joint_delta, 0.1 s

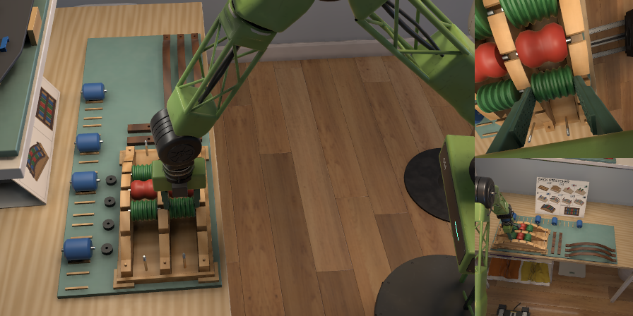R joints -12 41 110 -12 29 -78, 798 131 891, 2 -10 -99, -98 -18 0, 57. Torso joints 648. Base. Camera 605 1011 2001, 5 -68 -73, -100 -9 1

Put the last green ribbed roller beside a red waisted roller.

R500501500499498502490 B500500500
